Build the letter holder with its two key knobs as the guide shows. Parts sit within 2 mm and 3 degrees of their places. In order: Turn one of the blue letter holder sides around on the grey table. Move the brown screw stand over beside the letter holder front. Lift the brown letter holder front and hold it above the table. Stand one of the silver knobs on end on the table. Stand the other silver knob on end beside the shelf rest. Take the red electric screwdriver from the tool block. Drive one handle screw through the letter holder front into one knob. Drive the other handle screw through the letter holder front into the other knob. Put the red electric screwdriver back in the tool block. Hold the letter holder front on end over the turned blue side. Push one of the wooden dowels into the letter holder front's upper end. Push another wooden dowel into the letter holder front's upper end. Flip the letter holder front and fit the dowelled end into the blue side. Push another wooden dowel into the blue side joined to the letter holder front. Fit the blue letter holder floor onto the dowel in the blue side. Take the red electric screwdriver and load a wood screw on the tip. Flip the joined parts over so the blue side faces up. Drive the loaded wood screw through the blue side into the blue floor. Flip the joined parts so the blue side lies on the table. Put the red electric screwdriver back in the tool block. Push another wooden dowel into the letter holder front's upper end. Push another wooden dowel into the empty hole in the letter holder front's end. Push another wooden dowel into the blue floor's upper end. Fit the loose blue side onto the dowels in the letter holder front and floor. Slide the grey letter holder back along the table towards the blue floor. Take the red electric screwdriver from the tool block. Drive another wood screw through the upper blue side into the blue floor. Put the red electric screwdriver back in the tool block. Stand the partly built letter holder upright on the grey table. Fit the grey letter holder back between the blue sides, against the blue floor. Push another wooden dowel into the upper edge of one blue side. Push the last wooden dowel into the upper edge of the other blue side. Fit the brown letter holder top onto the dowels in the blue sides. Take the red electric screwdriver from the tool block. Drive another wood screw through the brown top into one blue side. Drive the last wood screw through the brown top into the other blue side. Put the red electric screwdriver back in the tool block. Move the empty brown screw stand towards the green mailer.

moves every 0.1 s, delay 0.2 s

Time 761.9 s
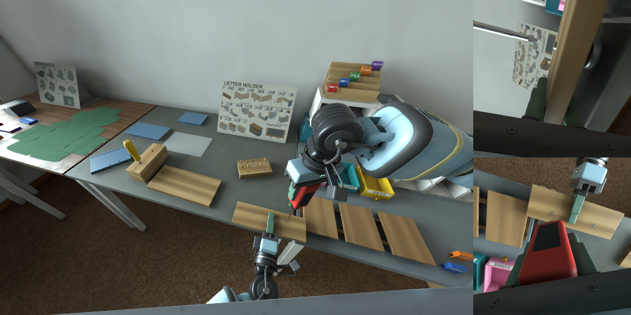C545 R538594311500600500403500477042e611550289 L525637318525499597500600501016e445626230 E497545

R502491500 L499495498e490498517
R505475500 L498484495e491500505
R515466500 L496474488
R530466501 L492470476
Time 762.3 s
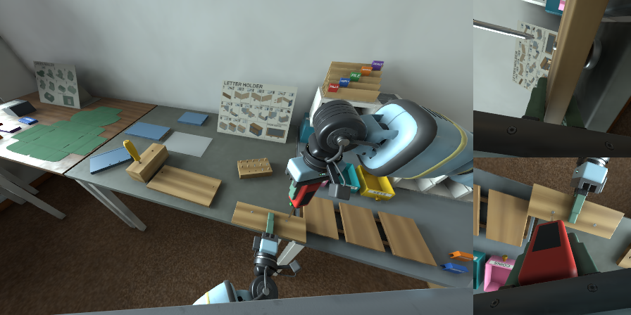C545 R539589311500600500403500476042e611547288 L525634317525499597500600501016e440625235 E497545

R538472501 L490469468
R534478501 L490469465
R524486501 L489469465
R511493501 L489469465
